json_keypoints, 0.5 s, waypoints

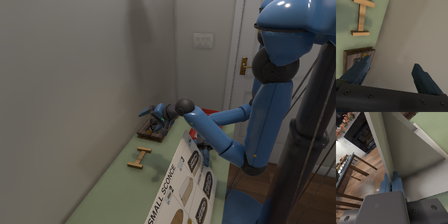R 254 184 110, -25 91 -32, 86 6 -50, 7. L 523 152 254, 80 -16 -57, 59 24 77, 94. Base. Camera 137 811 766, 35 -78 -53, -92 -38 -4
{"right": {"points": [283.5, 74.4, 148.7, 241.9, 183.2, 116.7, 265.3, 184.8, 103.2]}, "left": {"points": [426.9, 171.1, 322.4, 557.3, 165.0, 297.6, 489.6, 138.1, 210.1]}, "base": [0.0, 0.0, 0.000]}

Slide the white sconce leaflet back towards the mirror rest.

{"right": {"points": [292.0, -19.2, 148.1, 252.5, 89.4, 114.5, 269.8, 90.8, 104.5]}, "left": {"points": [426.9, 171.0, 322.4, 557.2, 165.0, 297.6, 489.5, 138.2, 210.0]}}
